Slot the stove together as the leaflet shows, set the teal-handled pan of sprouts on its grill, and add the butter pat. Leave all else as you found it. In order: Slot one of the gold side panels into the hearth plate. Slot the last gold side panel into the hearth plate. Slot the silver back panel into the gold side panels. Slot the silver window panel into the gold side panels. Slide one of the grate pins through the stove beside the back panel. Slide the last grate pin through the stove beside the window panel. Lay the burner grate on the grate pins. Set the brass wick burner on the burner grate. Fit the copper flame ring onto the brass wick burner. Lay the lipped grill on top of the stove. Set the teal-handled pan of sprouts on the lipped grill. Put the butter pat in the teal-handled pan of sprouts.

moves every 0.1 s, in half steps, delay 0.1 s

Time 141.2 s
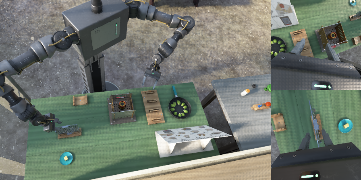C561 R406821347542591505518497402040e348709372 L555786415482582446405501533070e609711497

hold
R498498501500502500460
hold
R498500501500500500500
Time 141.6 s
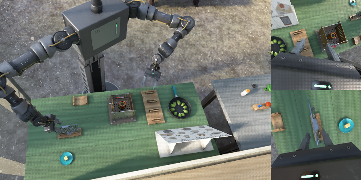C561 R407823347542591505518497402036e348710371 L555786415482582446405500533070e609711497

R500500500
hold
hold
hold
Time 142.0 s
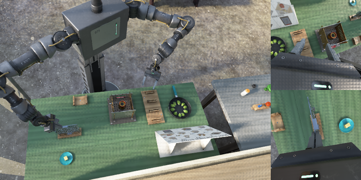C561 R406823347542591505518497402002e348710371 L555786415482582446405500533070e609711497

hold
R501476502
R504452505500502500500
R516434513506506495500
R529434522512512490500
